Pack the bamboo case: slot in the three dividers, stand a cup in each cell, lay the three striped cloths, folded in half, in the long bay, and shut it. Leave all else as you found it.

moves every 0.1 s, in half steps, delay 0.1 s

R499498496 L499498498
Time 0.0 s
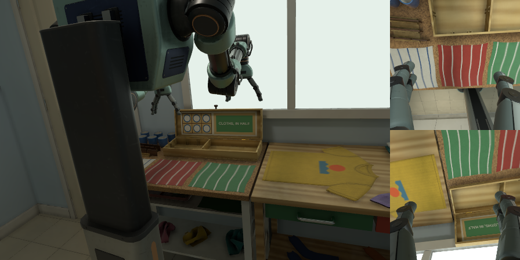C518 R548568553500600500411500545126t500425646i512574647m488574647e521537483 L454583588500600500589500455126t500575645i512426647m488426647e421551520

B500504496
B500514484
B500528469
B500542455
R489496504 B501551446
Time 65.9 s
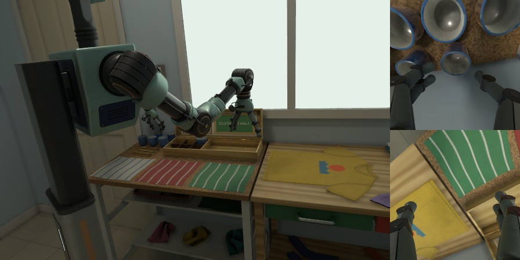C518 R545601536500600500437500578126t500425646i512574647m488574647e492570483 L425631673518596523420501560066t500542645i512459647m488459646e383567587

L499520496
L499518498
L501516497500498500500
L500510496
L499504496
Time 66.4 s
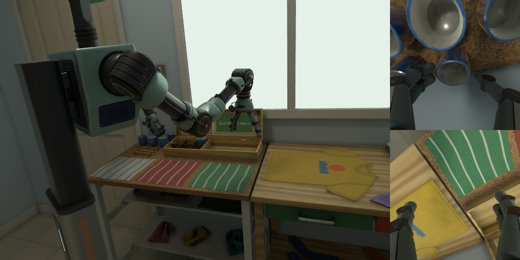C518 R545601536500600500437500578126t500425646i512574647m488574647e492570483 L425637674517596523420501560066t500542645i512459647m488459646e385567587

hold
hold
hold
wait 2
L500496494
hold
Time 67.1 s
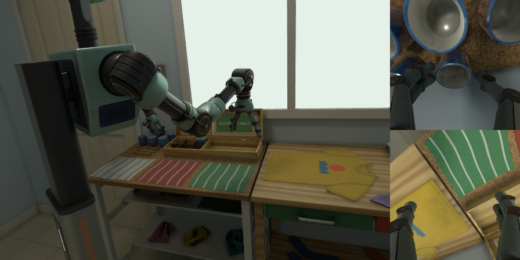C518 R545601536500600500437500578126t500425646i512574647m488574647e492570483 L425638673517596523420500559066t500542645i512459647m488459646e385567587

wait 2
Lt500495500i500505500m500505500
hold
Lt500495500i500505500m500505500
Lt500495500i500505500m500505500
Lt500495500i500505500m500505500
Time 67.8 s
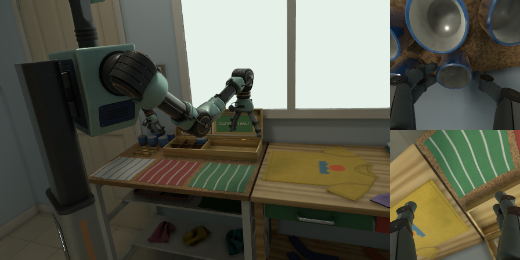C518 R545601536500600500437500578126t500425646i512574647m488574647e492570483 L425638673517596523420500559055t500536646i512465647m488464646e385567587

Lt500499500i500505500m500501500
Lt500497500i500502500m500502500
Lt500491498i500506499m500506499
Lt500484497i500510498m500511498
Lt500483496i500512498m500512498
Lt500483496i500513497m500513498
hold
hold
Lm500513498
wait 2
L499482496
L500466496
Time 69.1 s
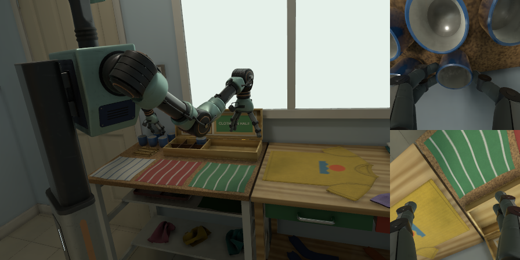C518 R545601536500600500437500578126t500425646i512574647m488574647e492570483 L425638673517596523420500559051t500534645i512467646m488465646e385567587

L500448494
L500436489
L500432483500502500500
L504438471500506500500
L513458455500512500500
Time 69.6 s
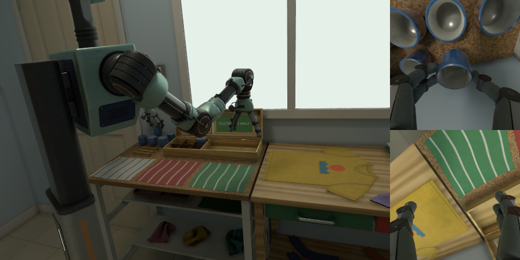C518 R545601536500600500437500578126t500425646i512574647m488574647e492570483 L425623671517596523420500560051t500534645i512467646m488465646e377568586

L523476440500516500500
L528490432500520500500
L531494429499522498500
L532496431499524498500
L534498430500524500500
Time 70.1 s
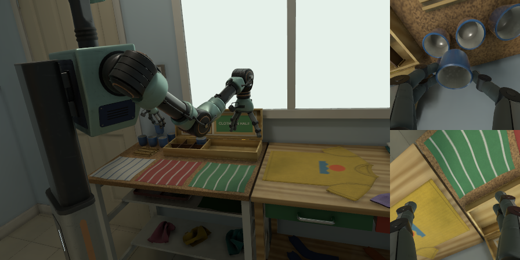C518 R545601536500600500437500578126t500425646i512574647m488574647e492570483 L432619655522596520432500573051t500534645i512467646m488465646e369572581

L537498433500522500500
L541498438500522500500
L552498449498520501500
L563498462498518501500
L570500470499516498500
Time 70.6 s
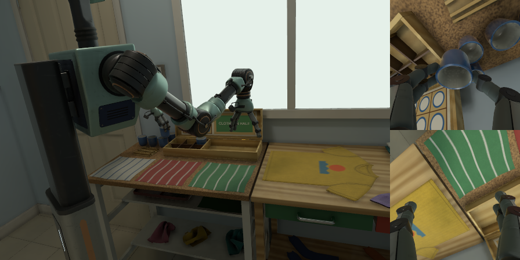C518 R545601536500600500437500578126t500425646i512574647m488574647e492570483 L444619639525596515448500585051t500534645i512467646m488465646e376579575

L571500474499516498500
L571500474500516500500
L571500474500514500500
L571500474502514499500
L569500474502514499500
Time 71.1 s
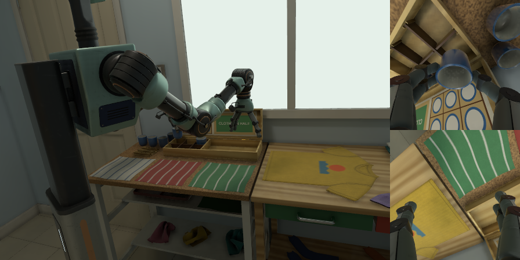C518 R545601536500600500437500578126t500425646i512574647m488574647e492570483 L464620633527596511461501592051t500534645i512467646m488465646e395582571

L557508477500512500500
L546516481500510500500
L527520488500506500500
L511520494
L501522497
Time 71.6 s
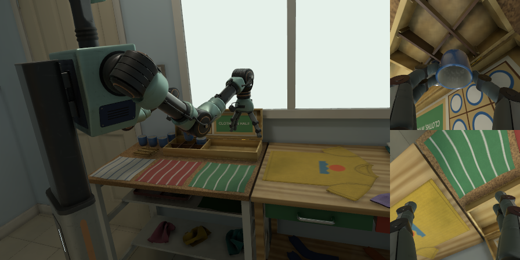C518 R545601536500600500437500578126t500425646i512574647m488574647e492570483 L477625628527596508470501595051t500534645i512467646m488465646e405582567

L497522499502500499500
L497524497
L499522496
L499520498
L499514498
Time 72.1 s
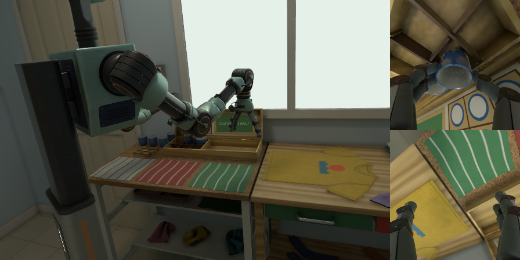C518 R545601536500600500437500578126t500425646i512574647m488574647e492570483 L477632628528596509470500595051t500534645i512467646m488465646e405583566

L499506496
L499500496
hold
hold
L499498498
L499502498
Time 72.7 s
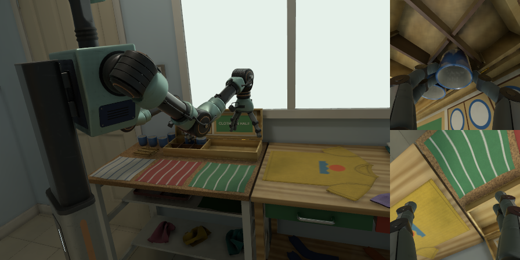C518 R545601536500600500437500578126t500425646i512574647m488574647e492570483 L477634628528596509470500595051t500534645i512467646m488465646e405583566

L499504498
L499504496
L499504496
L499504496
L499502498
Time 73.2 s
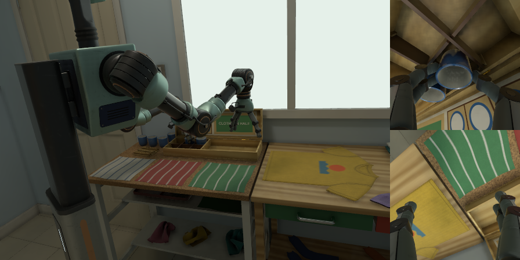C518 R545601536500600500437500578126t500425646i512574647m488574647e492570483 L477635628528596509470500595051t500534645i512467646m488465646e405583566

L499496498
hold
hold
hold
hold
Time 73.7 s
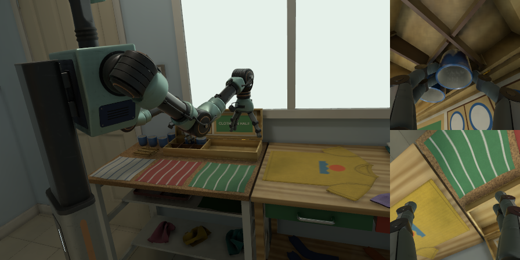C518 R545601536500600500437500578126t500425646i512574647m488574647e492570483 L477635628528596509470500595051t500534645i512467646m488465646e405583566

hold
Lt500492499i500506499m500507499
Lt500501500i500501500m500501500
Lt500502500i500499500m500498500
Lt500502500i500497500m500497500
Lt500503500i500496500m500496500
Lt500503500i500496500m500496500
Lt500503500m500498500
Li500498500
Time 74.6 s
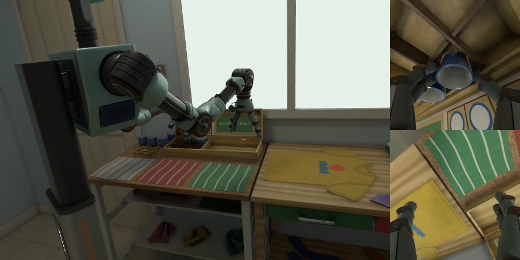C518 R545601536500600500437500578126t500425646i512574647m488574647e492570483 L477635628528596509470500595062t500540646i512462646m488461646e405583566

hold
Li500499500
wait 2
L499484496t500501500i500498500m500499500
L497470497
L488460502500502500500i500499500
L475456507499502498500
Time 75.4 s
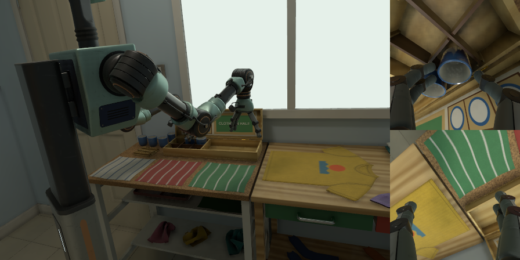C518 R545601536500600500437500578126t500425646i512574647m488574647e492570483 L476630628528596509470500595064t500541646i512460646m488460646e404583567

L454466515501502497500
L436482522500502496500
L427490527502502495500
L423494528502502495500
L425494528500504496500
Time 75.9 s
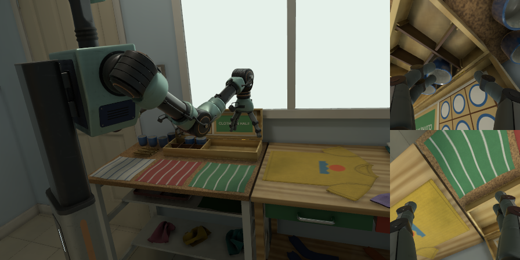C518 R545601536500600500437500578126t500425646i512574647m488574647e492570483 L459625635532594509472500596064t500541646i512460646m488460646e386582572

L428494531502504495500
L435496539502502493500
L445496548502502493500
L458496560502504493500
L471498566502504493500
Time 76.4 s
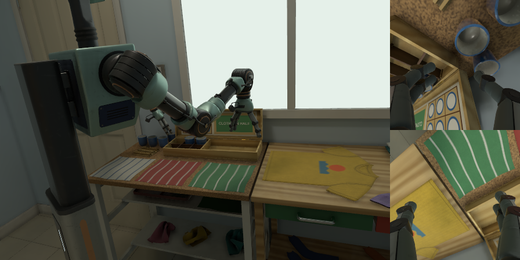C518 R545601536500600500437500578126t500425646i512574647m488574647e492570483 L443625647538592509475500597064t500541646i512460646m488460646e372575579

L495500568
L517506564
L527514550502500499500
L525524533
L514526516
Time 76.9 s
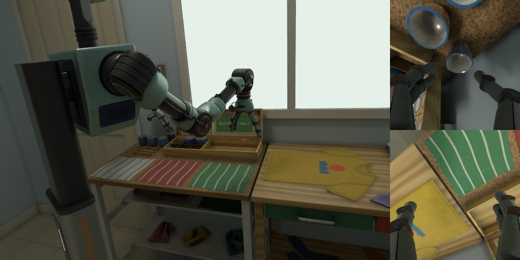C518 R545601536500600500437500578126t500425646i512574647m488574647e492570483 L447629663540591509476501597064t500541646i512460646m488460646e388568586

L506524504
L499524498
L499522496
L499518496
L500514496
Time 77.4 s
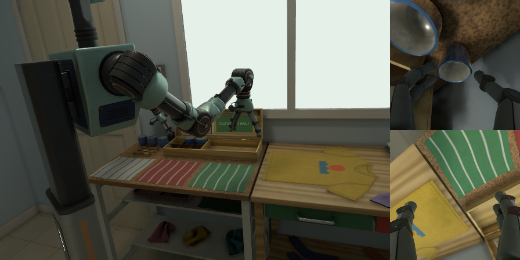C518 R545601536500600500437500577126t500425646i512574647m488574647e492570483 L447636664540591509476500597064t500541646i512460646m488460646e393566587

L500510496
L499504496
L499500496
hold
hold
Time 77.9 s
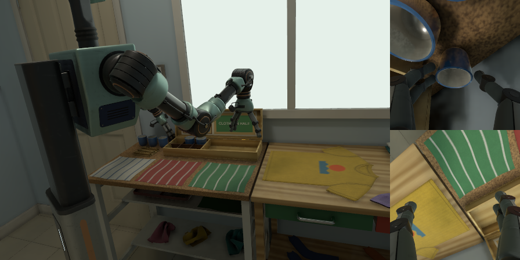C518 R545601536500600500437500578126t500425646i512574647m488574647e492570483 L447638665540591510476500597064t500541646i512460646m488460646e394566587

hold
Lt500495500i500505500m500505500
hold
Lt500495500i500505500m500505500
Lt500495500i500505500m500505500
Lt500495500i500505500m500501500
Lt500499500i500501500
Lt500494499i500504500m500505500
Lt500488497i500509498m500510498
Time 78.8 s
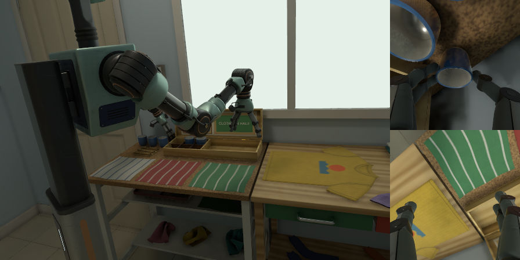C518 R545601536500600500437500578126t500425646i512574647m488574647e492570483 L447638665540591510476500597053t500535645i512466646m488465646e394566587

Lt500483496i500512498m500513498
hold
Lt500484496i500512498m500513498
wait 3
L499482496
L499466496
L496448495
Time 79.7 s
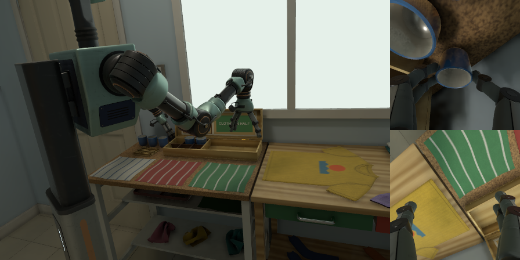C518 R545601536500600500437500578126t500425646i512574647m488574647e492570483 L447635665540591510476500597052t500534645i512466646m488465646e393566587

L493434492
L486432486
L481438477
L474460458500498500500
L473480439500496500500
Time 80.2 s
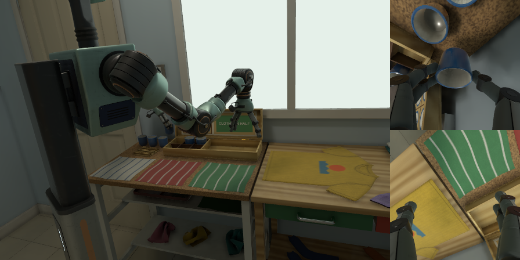C518 R545601536500600500437500578126t500425646i512574647m488574647e492570483 L443620660539591510475500597052t500534645i512466646m488465646e379570585

L484492427500496500500
L499494423499496498500
L521496430499496498500
L539498439500496500500
L555502452
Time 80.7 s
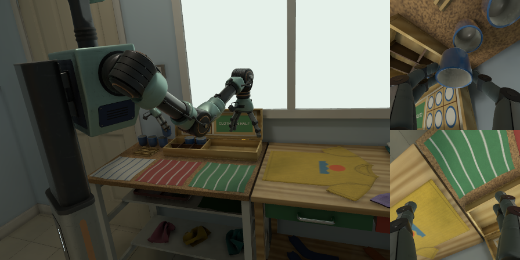C518 R545601536500600500437500578126t500425646i512574647m488574647e492570483 L446620641539591512471499596052t500534645i512466646m488465646e368576577

L563506464498498501500
L559512474
L548518480
L527520486
L510520492
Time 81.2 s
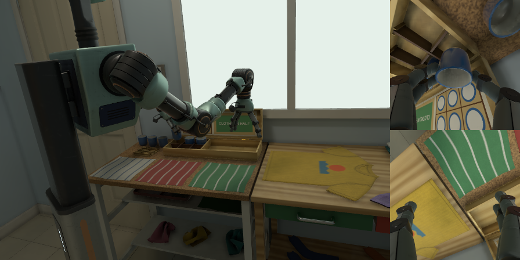C518 R545601536500600500437500578126t500425646i512574647m488574647e492570483 L459624635538592512470500595052t500534645i512466646m488465646e381582572

L502522495
L501524497
L499524498
L499522498
L499518496
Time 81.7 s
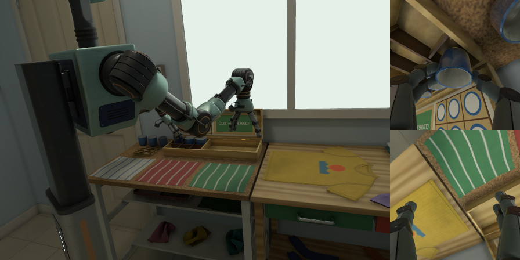C518 R545601536500600500437500577126t500425646i512574647m488574647e492570483 L460632635539592512470500595052t500534645i512466646m488465646e383584570

L499514496
hold
L499500496
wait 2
L499498498
L499500498
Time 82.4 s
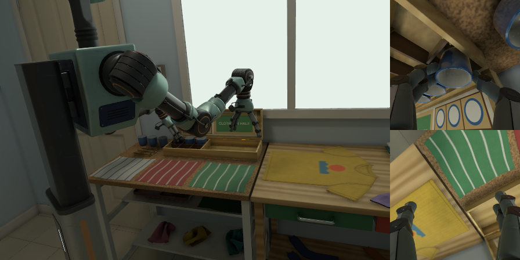C518 R545601536500600500437500578126t500425646i512574647m488574647e492570483 L460634635539592512470500595052t500534645i512466646m488465646e383584569

L501502497
L501504497
L499504496
L499504496
L499504496
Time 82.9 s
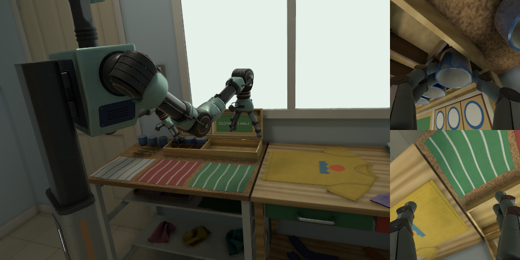C518 R545601536500600500437500578126t500425646i512574647m488574647e492570483 L460636635539591512470500595052t500534645i512466646m488466646e383584569

L499496496
hold
hold
hold
hold
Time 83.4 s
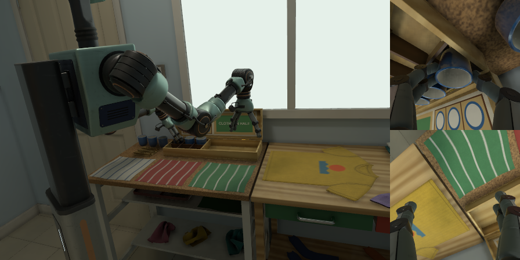C518 R545601536500600500437500578126t500425646i512574647m488574647e492570483 L460636635539592512470500595052t500534645i512466646m488465646e383584569

hold
Lt500491499i500508499m500508499
Lt500498500i500501500m500501500
Lt500501500i500499500m500499500
L499498498t500502500i500497500m500497500
Lt500503500i500496500m500496500
Lt500503500i500496500m500496500
Lt500503500m500498500
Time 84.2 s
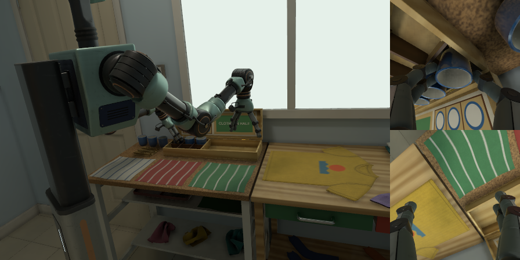C518 R545601536500600500437500578126t500425646i512574647m488574647e492570483 L460636635539591512470500595060t500538645i512462646m488461647e383584569

Lm500499500
Lt500503500
hold
hold
hold
Lt500502500
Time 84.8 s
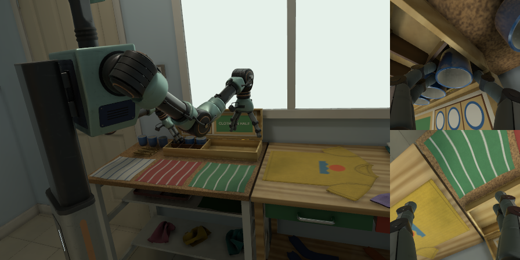C518 R545601536500600500437500578126t500425646i512574647m488574647e492570483 L460636635539591512470500595062t500540645i512461646m488461647e383584569

hold
hold
L500500500
Lt500502500
hold
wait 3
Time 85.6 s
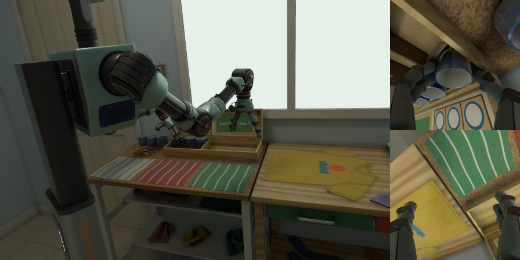C518 R545601536500600500437500578126t500425646i512574647m488574647e492570483 L460636635539591512470500595062t500540645i512461646m488461647e383584569

hold
L499486496t500504500i500497500m500498500
L497472499
L492460503501502502500t500501500i500498500
L483456506500504506500
L468464516498508511500
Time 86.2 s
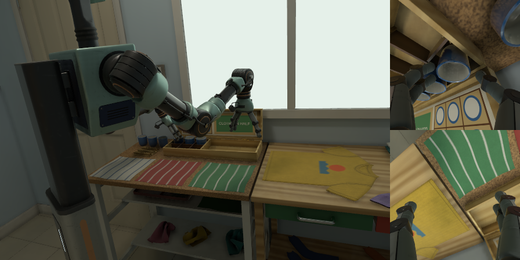C518 R545601536500600500437500578126t500425646i512574647m488574647e492570483 L459630636537592512471500596067t500543645i512459646m488459647e382583572

L454478526496512518500
L443490532495514521500
L442492532496514523500
L440494533496514523500
L444498527495514521500
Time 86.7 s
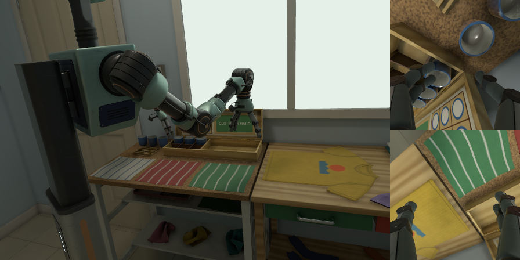C518 R545601536500600500437500578126t500425646i512574647m488574647e492570483 L445626644521598505482499598067t500543645i512459646m488459647e383576579

L453508524498512518500
L469520516499508513500
L483524506499504509500
L494522500501502504500
L497522497
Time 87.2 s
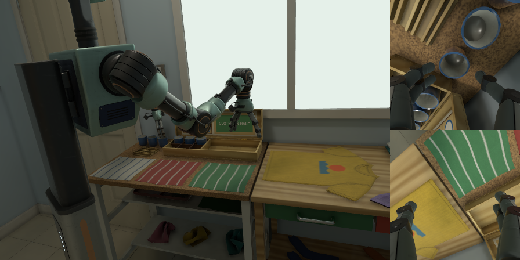C518 R545601536500600500437500578126t500425646i512574647m488574647e492570483 L435631649509600500491500600067t500543645i512459646m488459647e386574581

L499522496
L499520496
L499516498
L501510497
L501504497
